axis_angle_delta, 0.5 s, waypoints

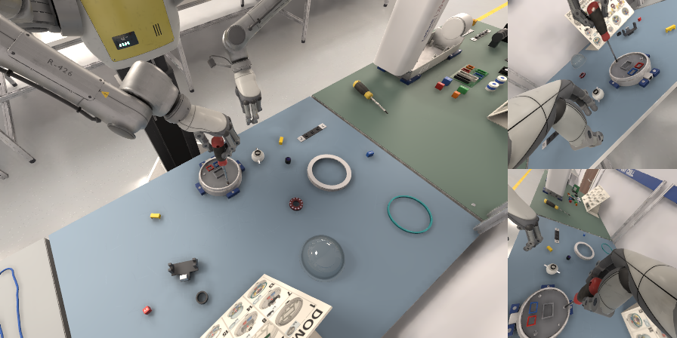R 590 5 202, 0 1 -100, 57 82 1, 26, tips 15 28 134, 25 69 135, 7 71 135, -11 65 132. L 432 192 94, 0 0 -100, -98 20 0, 42, tips 14 -22 134, 26 -80 135, 7 -80 135, -11 -44 71. Base. Camera 1014 -154 705, -50 31 -81, 57 82 -4

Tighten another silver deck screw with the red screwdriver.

right position: -0.1 0.0 0.9; rotation: -0.02 0.03 1.00 4.5; gripper: 1.1; thumb: -0.7 1.8 -0.6; index: -0.2 -1.1 -0.3; middle: 0.0 -0.6 -0.2
left gripper: 4.2; thumb: 0.0 0.0 0.0; index: 0.0 0.0 0.0; middle: 0.0 0.0 0.0; ring: 0.0 0.0 0.0
base: 0.0 0.0 0.0
